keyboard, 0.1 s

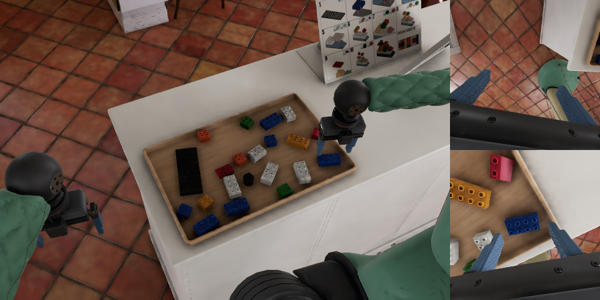R 319 966 732, 0 100 0, 99 0 12, 75. L -309 803 387, 0 100 0, 97 0 26, 110. Base. Camera 1033, 1 80 60, 100 -1 0

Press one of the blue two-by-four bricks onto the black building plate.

R> a1 f6
